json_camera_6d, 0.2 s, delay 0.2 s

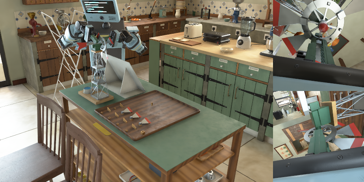R -271 -338 1794, 60 62 -51, -23 74 63, 0. L -232 -346 1818, -77 26 -59, 24 -73 -63, 12. Base. Camera 1692, -1 -92 -40
{"right": {"position": [-0.271, -0.338, 1.794], "rotation": [-0.769, 0.261, -0.583, -0.231, 0.737, 0.635], "gripper": 0.000}, "left": {"position": [-0.232, -0.346, 1.818], "rotation": [0.597, 0.627, -0.500, 0.241, -0.735, -0.634], "gripper": 0.012}, "base": [0.000, 0.000, 0.000]}

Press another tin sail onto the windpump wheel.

{"right": {"position": [-0.268, -0.340, 1.795], "rotation": [-0.769, 0.267, -0.581, -0.231, 0.731, 0.642], "gripper": 0.000}, "left": {"position": [-0.236, -0.345, 1.814], "rotation": [0.597, 0.627, -0.500, 0.241, -0.735, -0.634], "gripper": 0.000}, "base": [0.000, 0.000, 0.000]}
